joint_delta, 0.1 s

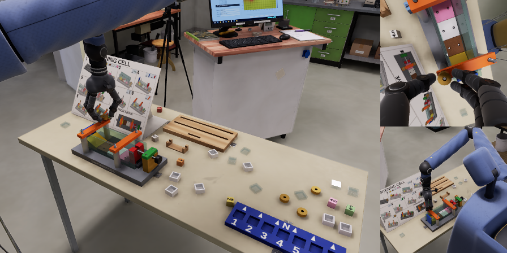R joints 107 28 -118 119 -65 5 24, 632 -77 139, -2 2 -100, -90 44 3, 32, tips 0 -28 177, 15 27 178, -15 27 178. Torso joints 784. Base. Camera -103 -865 727, 75 40 -53, 48 -88 2

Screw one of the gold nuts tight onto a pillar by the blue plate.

R514487481497513511264499t500500500i500500500m500499500
